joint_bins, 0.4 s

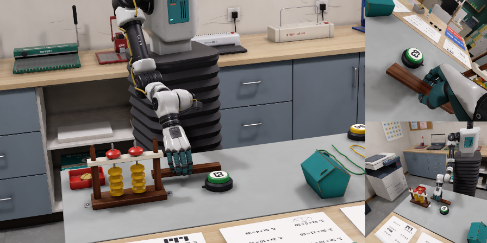R joints 23 0 76 -3 -61 13, 582 -230 836, 2 9 -100, 98 -19 0, 27, tips 16 25 124, 21 67 125, 4 67 125, -13 66 122, -28 64 109. Torso joints 412. Base. Camera 2211 -931 1590, -87 37 -32, 41 91 -6

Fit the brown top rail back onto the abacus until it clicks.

141 146 153 147 89 124 33 128 128 128 128 128 128 128 128 128 128 128 128 128 128 128 128 128 128 128
